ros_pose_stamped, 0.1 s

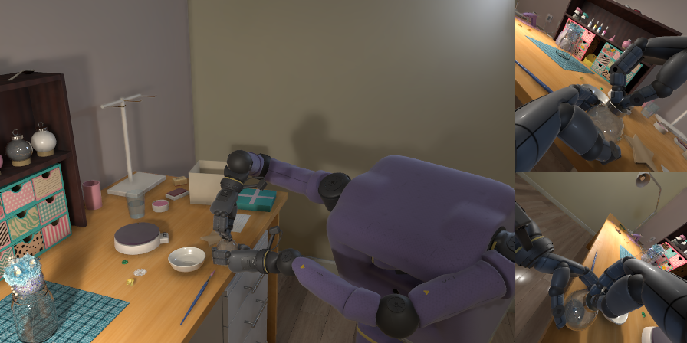R 527 -369 99, 5 1 -100, 95 32 5, 0, tips 18 33 105, 26 45 106, 7 45 106. L 524 -366 41, -24 -93 -26, -97 25 0, 59, tips 17 -3 106, 26 -78 107, 7 -78 107. Camera 1178 470 682, -63 -69 -36, -74 67 0
right_pose: {position: {x: 0.5270, y: -0.3688, z: 0.0988}, orientation: {x: 0.582, y: 0.813, z: 0.019, w: 0.015}}
right_gripper: {position: 0.0000}
right_thumb: {thumb_x: 0.0179, thumb_y: 0.0335, thumb_z: 0.1049}
right_index: {index_x: 0.0263, index_y: 0.0449, index_z: 0.1065}
right_middle: {middle_x: 0.0072, middle_y: 0.0449, middle_z: 0.1065}
left_pose: {position: {x: 0.5235, y: -0.3665, z: 0.0413}, orientation: {x: 0.486, y: -0.627, z: 0.371, w: 0.482}}
left_gripper: {position: 0.0588}
left_thumb: {thumb_x: 0.0168, thumb_y: -0.0033, thumb_z: 0.1057}
left_index: {index_x: 0.0263, index_y: -0.0777, index_z: 0.1068}
left_middle: {middle_x: 0.0072, middle_y: -0.0777, middle_z: 0.1068}

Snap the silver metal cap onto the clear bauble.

right_pose: {position: {x: 0.5269, y: -0.3688, z: 0.0855}, orientation: {x: 0.581, y: 0.814, z: 0.015, w: 0.012}}
right_gripper: {position: 0.0004}
right_thumb: {thumb_x: 0.0184, thumb_y: 0.0444, thumb_z: 0.1008}
right_index: {index_x: 0.0263, index_y: 0.0359, index_z: 0.1024}
right_middle: {middle_x: 0.0072, middle_y: 0.0399, middle_z: 0.1045}
left_pose: {position: {x: 0.5235, y: -0.3668, z: 0.0414}, orientation: {x: 0.486, y: -0.628, z: 0.371, w: 0.482}}
left_gripper: {position: 0.0438}
left_thumb: {thumb_x: 0.0167, thumb_y: -0.0112, thumb_z: 0.1066}
left_index: {index_x: 0.0263, index_y: -0.0711, index_z: 0.1066}
left_middle: {middle_x: 0.0072, middle_y: -0.0733, middle_z: 0.1066}
